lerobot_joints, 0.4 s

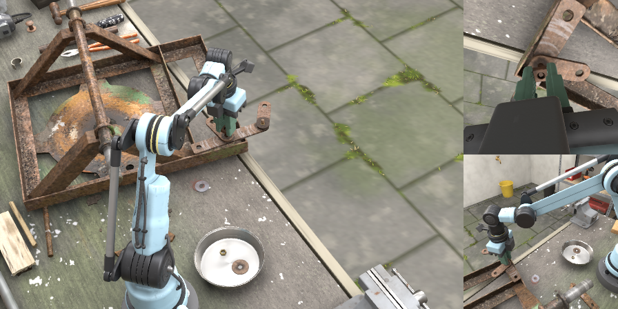R joints -43 33 117 0 90 -166, 338 311 94, 0 0 -100, -48 87 0, 18. Camera -148 -683 1299, 29 58 -76, 86 -50 -6
{"j1.pos": -42.8, "j2.pos": 32.7, "j3.pos": 116.6, "j4.pos": -0.3, "j5.pos": 89.9, "j6.pos": -166.2, "grip.pos": 19}

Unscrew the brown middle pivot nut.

{"j1.pos": -42.8, "j2.pos": 32.9, "j3.pos": 116.8, "j4.pos": -0.3, "j5.pos": 89.9, "j6.pos": -167.1, "grip.pos": 34}
